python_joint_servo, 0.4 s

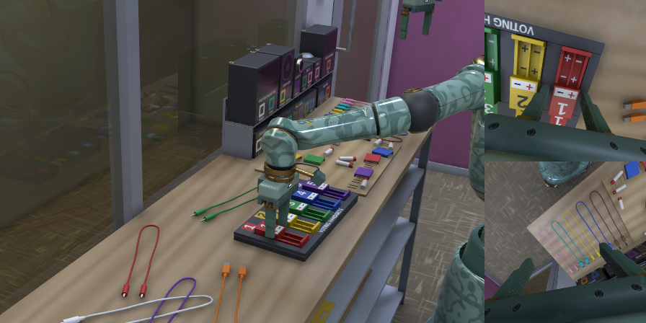R joints 140 38 -105 99 -99 117 -151, 480 -184 1109, 0 0 -100, 19 98 0, 110. L joints 117 88 -123 50 129 -91 -2, 331 753 843, -1 0 -100, -17 98 0, 53. Torso joints 243. Base. Camera -379 1810 1555, 56 -73 -40, -78 -62 4
right.servo_j([2.444, 0.670, -1.832, 1.722, -1.723, 2.041, -2.630])
right.gripper.move(0.110)
left.servo_j([2.037, 1.536, -2.151, 0.878, 2.258, -1.593, -0.039])
left.gripper.move(0.053)
torso.move(0.243)
base.move(0.000, 0.000, 0.000)

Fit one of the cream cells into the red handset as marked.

right.servo_j([2.444, 0.671, -1.832, 1.723, -1.723, 2.041, -2.630])
left.servo_j([2.113, 1.671, -2.031, 1.176, 2.131, -1.743, 0.084])
